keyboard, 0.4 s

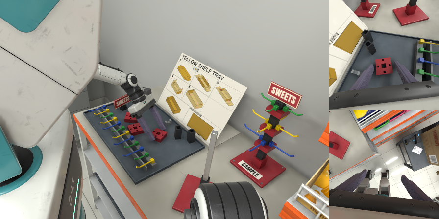R 72 487 143, 0 100 0, -1 0 -100, 128. L -4 733 853, 49 82 -30, -52 0 -86, 78. Base. Camera 763, 2 58 82, 100 -4 0

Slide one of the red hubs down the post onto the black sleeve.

L> f3 x40
